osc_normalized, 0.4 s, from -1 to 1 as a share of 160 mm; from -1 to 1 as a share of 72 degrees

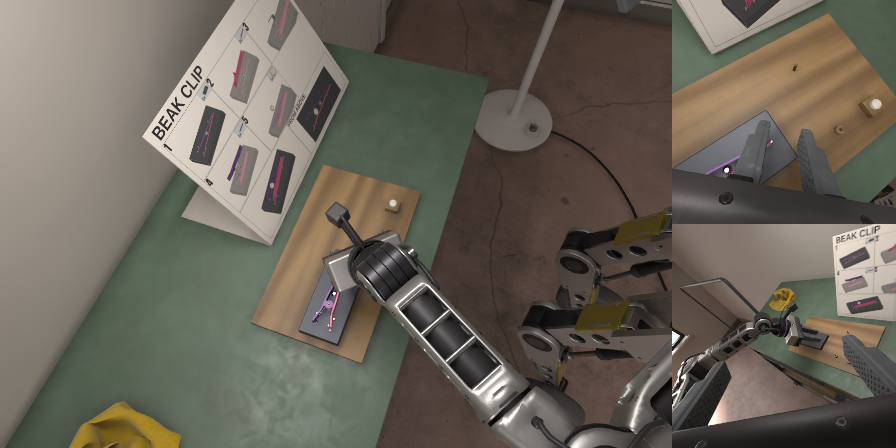R 362 66 418, 36 85 -39, 79 -50 -35, 110. L 506 368 75, 49 -30 -82, -54 -84 -1, 28. Camera 305 629 797, 31 -36 -88, -83 -55 -6

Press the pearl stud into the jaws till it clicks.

[0.000, 0.000, 0.000, 0.000, 0.000, 0.000, -1.00, 0.000, -0.259, -0.002, -0.003, 0.004, 0.402, 0.37]
